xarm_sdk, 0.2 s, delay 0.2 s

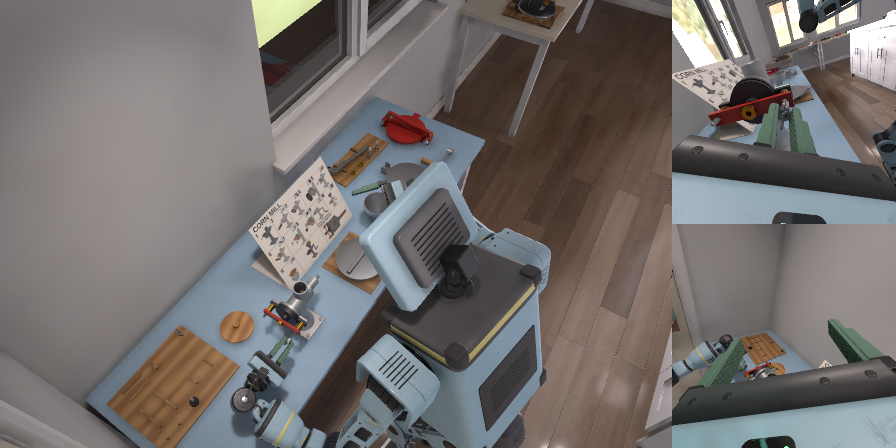R 391 21 553, 46 89 -7, 82 -39 41, 110. L 403 327 170, 22 -97 0, -85 -19 -49, 16. Base. Camera -145 619 1561, 44 -41 -80, -69 -72 -1
right.set_servo_cartesian([390.6, 21.3, 552.9, 99.6, -65.3, 144.0])
right.set_gripper_position(850)
left.set_servo_cartesian([402.7, 326.7, 169.9, -90.5, -60.3, -166.7])
left.set_gripper_position(122)
base.move(0.0, 0.0, 0.0)

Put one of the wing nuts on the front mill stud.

right.set_servo_cartesian([390.5, 21.3, 552.9, 99.6, -65.3, 144.0])
left.set_servo_cartesian([403.5, 315.7, 170.1, -89.7, -60.6, -166.9])
left.set_gripper_position(3)
base.move(0.2, -0.1, 0.0)
